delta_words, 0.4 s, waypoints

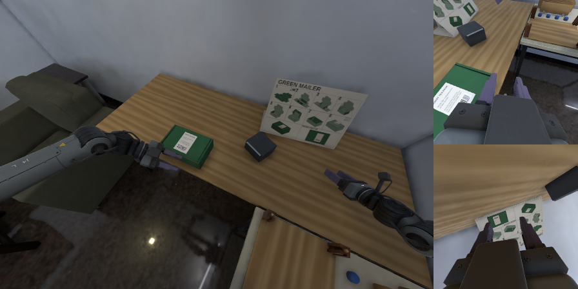R 522 609 237, -13 53 84, -97 -25 0, 60. L -164 535 254, 82 56 -10, -22 15 -96, 40. Base. Head 0 57. Camera 707, 0 84 54, 100 0 0

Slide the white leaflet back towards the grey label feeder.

R down 10 L down 10 E501500
